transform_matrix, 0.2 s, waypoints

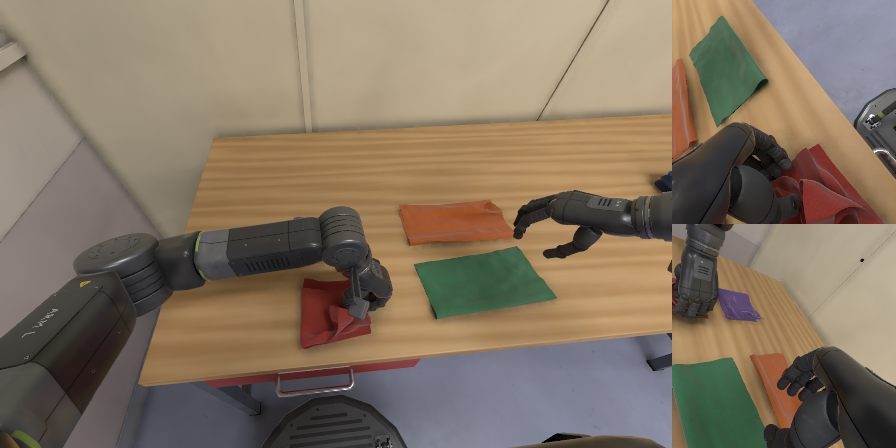R 349 -400 972, 14 12 -98, 75 64 18, 41, tips 14 19 124, 21 75 125, 4 75 126, -13 76 122, -28 78 109. L 325 -81 829, -1 33 -94, -3 94 33, 25, tips 14 -27 124, 21 -67 125, 4 -67 125, -13 -68 122, -28 -69 109. Base. Head -6 49. Camera 84 -11 1389, 63 -6 -77, -10 -99 0
right matrix: -0.648 0.749 0.138 0.349 0.762 0.637 0.117 -0.400 0.000 0.181 -0.984 0.972; gripper: 0.041; thumb: 0.014 0.019 0.124; index: 0.021 0.075 0.125; middle: 0.004 0.075 0.126; ring: -0.013 0.076 0.122; little: -0.028 0.078 0.109
left matrix: -1.000 -0.029 -0.010 0.325 -0.030 0.944 0.330 -0.081 0.000 0.330 -0.944 0.829; gripper: 0.025; thumb: 0.014 -0.027 0.124; index: 0.021 -0.067 0.125; middle: 0.004 -0.067 0.125; ring: -0.013 -0.068 0.122; little: -0.028 -0.069 0.109
base: 0.000 0.000 0.000
head: -0.100 0.849

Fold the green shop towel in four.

right matrix: -0.648 0.749 0.138 0.349 0.762 0.637 0.117 -0.400 0.000 0.180 -0.984 0.972; thumb: 0.015 0.019 0.124; index: 0.021 0.074 0.125; ring: -0.013 0.075 0.122; little: -0.028 0.077 0.109
left matrix: -1.000 -0.030 -0.006 0.324 -0.031 0.979 0.204 -0.088 -0.001 0.204 -0.979 0.829; gripper: 0.031; thumb: 0.015 -0.025 0.124; index: 0.021 -0.069 0.125; middle: 0.004 -0.069 0.125; ring: -0.013 -0.070 0.122; little: -0.028 -0.071 0.109
